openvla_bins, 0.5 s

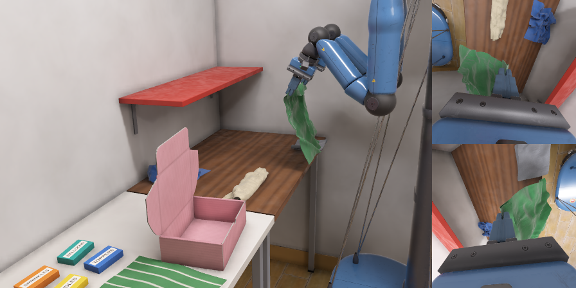R 385 -272 1767, -38 80 46, 82 52 -23, 2. L 283 -201 1559, -37 80 47, -83 -52 23, 2. Base. Camera 642, -5 -95 -31

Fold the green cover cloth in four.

128 128 128 128 128 128 7 128 128 128 128 128 128 0 126 128 128
